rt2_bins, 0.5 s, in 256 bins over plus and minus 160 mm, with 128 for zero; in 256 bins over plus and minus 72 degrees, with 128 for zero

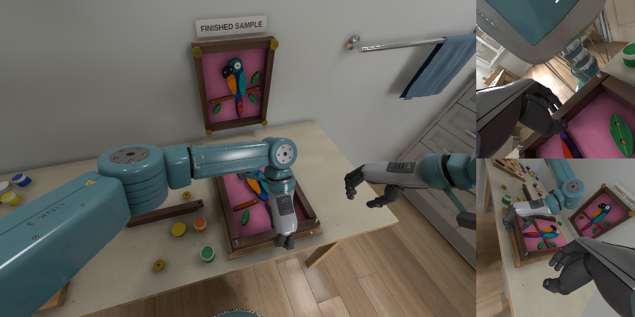R 400 -294 145, 0 0 -100, 65 76 0, 27, tips 15 26 125, 24 67 126, 6 68 125. L 356 -101 45, 0 -3 -100, 97 25 -1, 25, tips 15 -27 125, 23 -66 125, 6 -67 126. Base. Head 0 49. Camera 164 0 555, 66 0 -75, 0 -100 0

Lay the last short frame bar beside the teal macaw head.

0 128 128 128 128 128 128 183 128 128 128 128 128 128 128 128 128 130 139 162 129 128 129 188 128 128 128 128 128 128 128 128 128 128 128 128 128 128
